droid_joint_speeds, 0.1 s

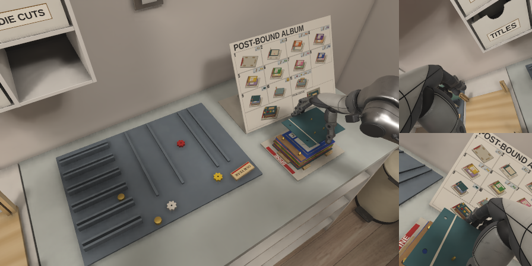R joints -34 37 17 131 28 -60 32, 347 -543 877, 12 6 -99, 91 -40 8, 104, tips 8 -16 130, 25 112 135, 7 112 135, -11 113 131. L joints 64 64 -48 117 58 -85 63, 672 250 1167, 0 0 -100, -100 0 0, 104, tips 9 10 133, 25 -112 135, 7 -113 135, -11 -113 131. Torso joints 788. Base. Camera 280 118 1473, 40 -54 -74, -81 -59 0

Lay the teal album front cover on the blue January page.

[-0.02, 0.00, 0.02, 0.00, 0.02, 0.01, -0.02, 0.07, 0.000, 0.000, 0.000, 0.000, 0.000, 0.000, 0.000, 0.000, 0.000, 0.000, 0.000, 0.000, 0.00, 0.00, 0.00, 0.00, 0.00, 0.00, 0.00, 0.00, 0.000, 0.000, 0.000, 0.000, 0.000, 0.000, 0.000, 0.000, 0.000, 0.000, 0.000, 0.000, 0.000, 0.000, 0.000, 0.00]
